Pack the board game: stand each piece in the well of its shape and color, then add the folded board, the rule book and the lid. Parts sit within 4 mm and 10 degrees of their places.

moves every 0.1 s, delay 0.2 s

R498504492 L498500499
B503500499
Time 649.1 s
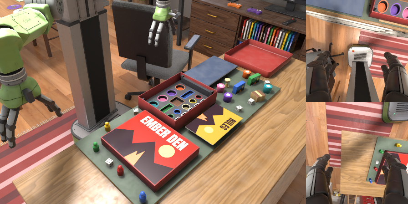C539 R419627383502600498561500579126t518426647i518574647m482574647r482426647e414574455 L514639545500600500441500419126t518574647i518426647m482426647r482574647e477602605

B511500495
B521499490
R501505489501499501500 B531498485
B539497482
B546497479
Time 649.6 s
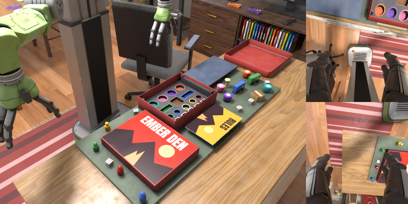C539 R418627380502600498562501578126t518426647i518574647m482574647r482426647e415574453 L517639540500600499439500421126t518574647i518426647m482426647r482574647e481602601

R500506488 B550497477
B552497476
B550497476
B547497478
B541497480
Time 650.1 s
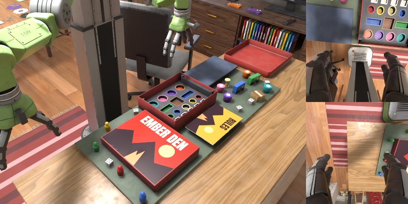C539 R422628363501600499568500573126t518426647i518574647m482574647r482426647e423574438 L533639515500600500433500426126t518574647i518426647m482426647r482574647e500602581

B534498484
B525499488
B515499493
R497501495
hold
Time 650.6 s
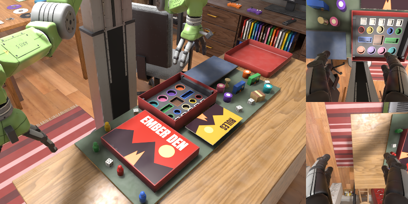C539 R422628352501600499572500569126t518426647i518574647m482574647r482426647e428574426 L542639496500600500428500430126t518574647i518426647m482426647r482574647e515602563

R496502495
hold
hold
hold
R498505490
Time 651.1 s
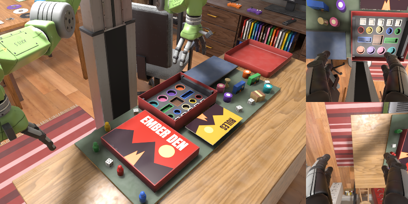C539 R421627353501600498573501569126t518426647i518574647m482574647r482426647e429575425 L542639497500600499428500430126t518574647i518426647m482426647r482574647e516602562

hold
hold
hold
L498500500
R498508492e509519505 L498504499e500504508
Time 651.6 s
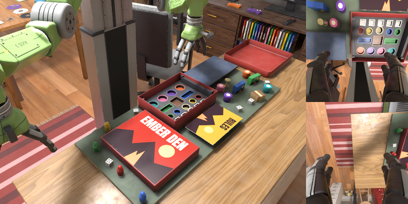C539 R422627352501600498573500569126t518426647i518574647m482574647r482426647e429575425 L542639496500600500428500430126t518574647i518426647m482426647r482574647e516602562

R498515492e509527505 L499512498e500512508
R497521492e509532505 L499518498e500518508
R497520491e508531505 L499518499e500518508
R496514492 L498512499
hold
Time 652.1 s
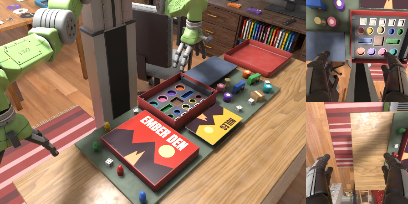C539 R422632352501600498573501569126t518426647i518574647m482574647r482426647e429579425 L542643496500600500428500430126t518574647i518426647m482426647r482574647e516606562

hold
L499501500
hold
hold
R505507506500496501500t500505500i500495500m500495500r500505500 L510506489500494500500t500494500i500506500m500506500r500494500
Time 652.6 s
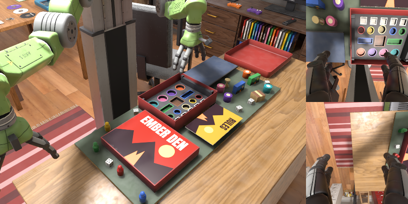C539 R422634352501600498573501569126t518426647i518574647m482574647r482426647e429582425 L542646496500600500428500430126t518574647i518426647m482426647r482574647e516609562

R512510519500494501500t500511500i500489500m500489500r500511500 L519510481500488500500t500489500i500511500m500511500r500489500
R513512519500494500500t500512500i500489500m500489500r500512500 L519509482500489500500t500488500i500512500m500512500r500488500
R509509512500495500500t500510499i500489499m500489499r500511499 L513507489500492500500t500491500i500511500m500511500r500489500
R506509510501496500500t500507500i500489500m500489500r500511500e511519511 L510505493499494499500t500493500i500511500m500511500r500489500e505494503
R505509509501497500500t500505500i500489500m500489500r500511500e512521514 L509504493499495499500t500495500i500511500m500511500r500489500
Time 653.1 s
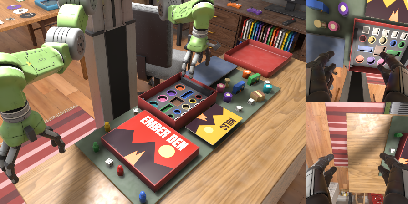C539 R426636360500600497568502573112t518436647i518564647m482564647r482436647e432595432 L548649491500600500437500422112t518564647i518436647m482436647r482564647e518611555

R505509508501497500500t500505500i500488500m500488500r500512500 L508504493499495500500t500495500i500511500m500511500r500489500
R505511508501496500500t500506500i500489500m500489500r500511500 L508504492500495500500t500494500i500511500m500511500r500489500
R507509509501496500500t500507500i500489500m500489500r500511500 L511504491500494499500t500493500i500511500m500511500r500489500
R514514523500493501500t500508500i500488500m500488500r500512500 L521507489500489499500t500492500i500511500m500511500r500489500
R521517535499490501500t500509500i500488500m500488500r500512500 L533509486500484500500t500491500i500510500m500510500r500489500
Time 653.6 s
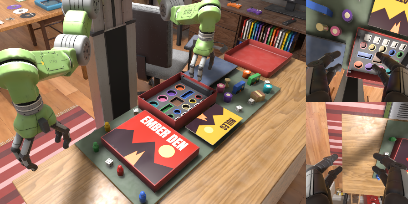C539 R430638368500600496563503578084t518447647i518546647m482546647r482454647e434604437 L554651487500600500446500416084t518553647i518453647m482453647r482547647e521610552

R527519548499488501500t500509500i500488500m500488500r500512500 L541508486500482500500t500491500i500505500m500505500r500495500
R529517554499487501500t500509500i500488500m500488500r500512500 L544506489499481499500t500491500i500504500m500504500r500496500
R526515551499488501500t500510500i500488500m500488500r500512500 L544504494499481499500t500491500
R525515548499488500500t500512500i500494500m500494500r500505500 L544503497499481499500t500495499i500511498m500511498r500489498
R524516547499488500500t500512500i500494500m500494500r500505500 L543501499499481499500t500499500i500501500m500501500r500499500
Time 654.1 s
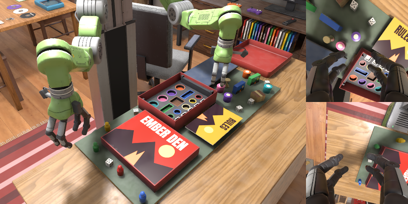C539 R443643390499600493547507588053t518460647i518529647m482529647r482471647e440615458 L574655481500600500474500404060t518540647i518464647m482464647r482536647e530610542

R524517547499488500500t500512500r500503500 L544500500500481499500t500496499i500505499m500505499r500495499
R525517547497488499500t500505498i500489497m500489497r500511497 L545500501500481499500t500498500i500496501m500496501r500504501
R526518548494488499500t500501500i500499500m500499500r500502500 L545500502499481499500
R526518549492488499500t500502499i500498499m500498499r500503499 L544500502499481499500
R525517549492489498500t500512498i500488496m500488496r500512496 L543500502500482499500r500502500
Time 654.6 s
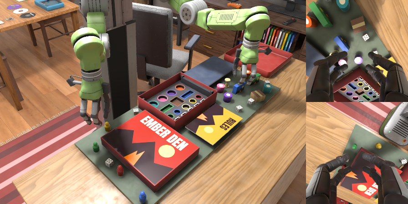C539 R457650415501599486528514595028t518475646i518519646m482519646r482481646e444624485 L598655480500600501508501400050t518534646i518468646m482468646r482532646e543606534

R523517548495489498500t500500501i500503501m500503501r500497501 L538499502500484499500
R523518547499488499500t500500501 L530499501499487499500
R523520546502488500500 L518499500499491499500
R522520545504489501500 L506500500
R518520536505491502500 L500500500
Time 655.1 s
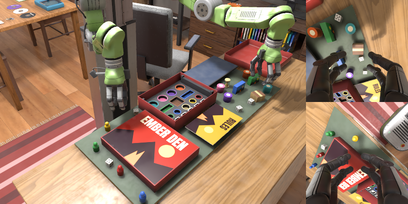C539 R472657441506597476507523597026t518478647i518520646m482520646r482481646e437631514 L618655481499600500536500407053t518534646i518466647m482466647r482535647e557600529

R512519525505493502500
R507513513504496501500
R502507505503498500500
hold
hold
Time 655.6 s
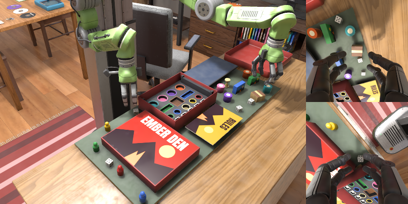C539 R480665456505598483495517598028t518478647i518522647m482522647r482478647e428629521 L619655481500600500538500407053t518534646i518466647m482466647r482535647e558599529

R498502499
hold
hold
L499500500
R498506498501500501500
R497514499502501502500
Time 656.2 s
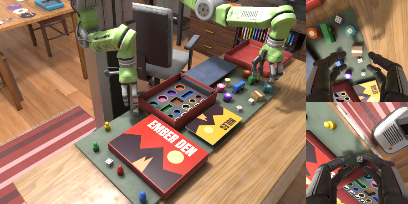C539 R480665457505599484494516599028t518478647i518522647m482522647r482478647e428629521 L619655481500600500538500407053t518534646i518466647m482466647r482535647e558599529

R496519499502501503500
R496520499502501503500
R497519499502501503500
R497518499
R498514499
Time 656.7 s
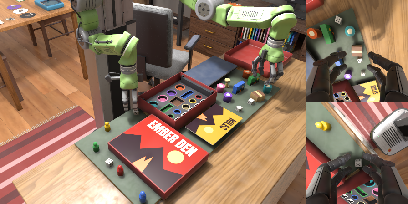C539 R480672457501599487495513599028t518478647i518522647m482522647r482478647e428630520 L620655481500600500538500407053t518534646i518466647m482466647r482535647e558599529

R498511499
R497508499
R498506499
hold
hold
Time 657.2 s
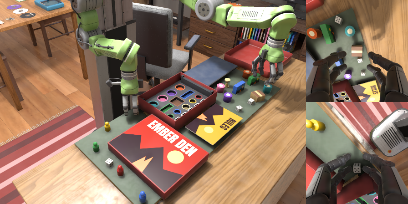C539 R479678457500599488495512599028t518478647i518522647m482522647r482478647e428631520 L620655481500600500538500407053t518534646i518466647m482466647r482535647e558599529

hold
Rt500505500i500494500m500494500r500506500
hold
Rt500505500
Rt500503499i500495498m500495498r500505498
Rt500507497i500489495m500488495r500512495
Rt500501500i500499500m500498499r500501499
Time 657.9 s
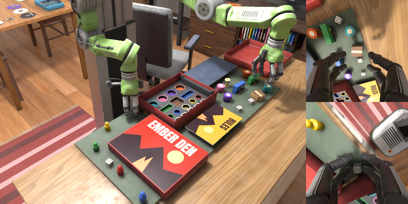C539 R480678457500599488495512599019t518483647i518517647m482518647r482483647e428631520 L620655481500600500538500407053t518534646i518466647m482466647r482535647e558599529

Rt500499501i500502501m500499500
R497501498501500499500r500500501
R496497494502500496500i500503501
R497492489504501493500m500498500r500502500
R502486483505503492500
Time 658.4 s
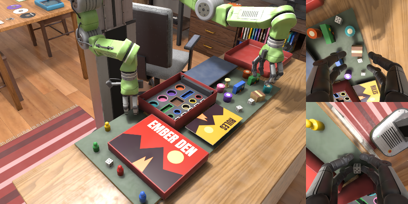C539 R479678457500599488496512599014t518484646i518514646m482517647r482483646e428631520 L620655481500600500538500407053t518534646i518466647m482466647r482535647e558599529

R509481477505506492500r500503499
R518478472504511494500
R526477470504514497500m500497499
R531479474504516500500
R532483480505516502500r500503499
